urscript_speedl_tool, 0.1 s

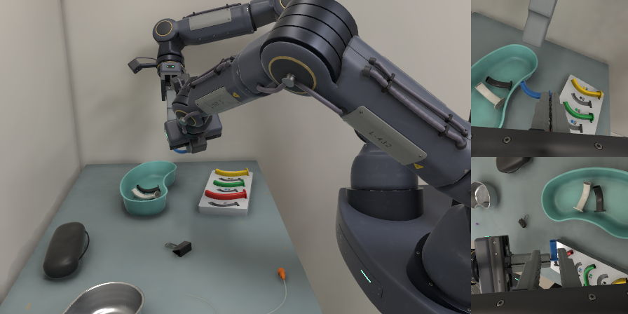R -145 265 982, 8 79 -61, -13 62 78, 23. L -96 314 933, -12 64 76, 94 -18 30, 1. Camera 453, 0 34 94, 100 -1 0

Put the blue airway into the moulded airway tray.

speedl(in_tool([0.003, -0.016, -0.058, 0.00, 0.00, 0.00]), a=5) # right
rq_move(210) # right
speedl(in_tool([-0.060, 0.135, 0.053, 0.27, -0.96, 0.04]), a=5) # left
rq_move(248) # left
